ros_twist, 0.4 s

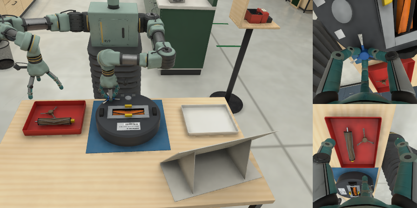R 433 -342 981, 0 0 -100, -86 51 0, 142, tips 0 -82 146, 71 41 146, -71 41 147. L 418 -27 898, 0 0 -100, 99 15 0, 23, tips 0 17 147, 17 -11 146, -18 -10 146. Base. Camera 1431 58 1720, -75 12 -65, 11 99 6

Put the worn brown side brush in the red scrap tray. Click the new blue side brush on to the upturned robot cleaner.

right_twist: {linear: {x: 0.000, y: 0.000, z: 0.000}, angular: {x: 0.00, y: 0.00, z: 0.00}}
right_gripper: {position: 0.142}
right_thumb: {thumb_x: 0.000, thumb_y: 0.000, thumb_z: 0.000}
right_index: {index_x: 0.000, index_y: 0.000, index_z: 0.000}
right_middle: {middle_x: 0.000, middle_y: 0.000, middle_z: 0.000}
left_twist: {linear: {x: 0.001, y: 0.010, z: 0.090}, angular: {x: 0.00, y: 0.00, z: 0.00}}
left_gripper: {position: 0.044}
left_thumb: {thumb_x: 0.000, thumb_y: 0.036, thumb_z: 0.002}
left_index: {index_x: 0.027, index_y: -0.015, index_z: 0.003}
left_middle: {middle_x: -0.029, middle_y: -0.017, middle_z: 0.003}
cmd_vel: {linear: {x: 0.000, y: 0.000}, angular: {z: 0.000}}
